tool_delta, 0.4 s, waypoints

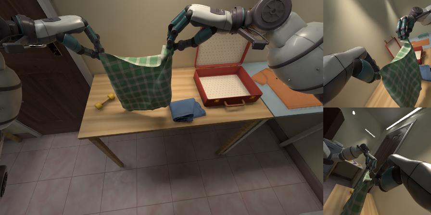R 40 232 416, -66 75 9, -74 -66 12, 0, tips 20 57 150, 28 70 154, 6 63 151. L -223 268 434, 37 89 27, -56 44 -70, 0, tips 21 -50 154, 30 -64 155, 6 -56 152. Base. Head -6 54. Camera 600, 0 81 59, 100 0 0

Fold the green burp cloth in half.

R498475502502491510500t505524488i501478490m500495497 L518510485506494501500t505463483i498527487m501507497 B500500500
